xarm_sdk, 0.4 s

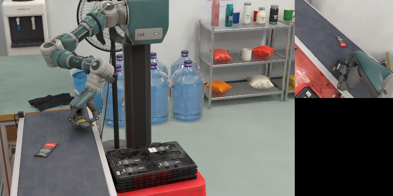R 584 -344 775, 17 6 -98, 31 -95 0, 25, tips 16 19 107, 16 74 108, 6 44 69, -10 41 61, -21 40 55. Camera 2037 -439 1435, -91 21 -36, 23 97 -1
arm.set_servo_cartesian([583.9, -343.7, 775.4, 180.0, -10.4, 18.0])
arm.set_gripper_position(223)
arm.move_thumb(16.3, 18.8, 106.9)
arm.move_index(16.3, 74.5, 107.5)
arm.move_middle(6.1, 43.5, 68.5)
arm.move_ring(-9.7, 41.5, 60.8)
arm.move_little(-21.4, 40.1, 55.0)

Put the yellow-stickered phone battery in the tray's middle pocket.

arm.set_servo_cartesian([581.7, -337.5, 780.7, 179.8, -10.2, 18.7])
arm.set_gripper_position(93)
arm.move_thumb(16.2, 28.8, 103.9)
arm.move_index(17.5, 65.9, 105.1)
arm.move_middle(6.1, 44.1, 66.3)
arm.move_ring(-9.8, 41.7, 60.1)
arm.move_little(-21.6, 41.1, 53.5)
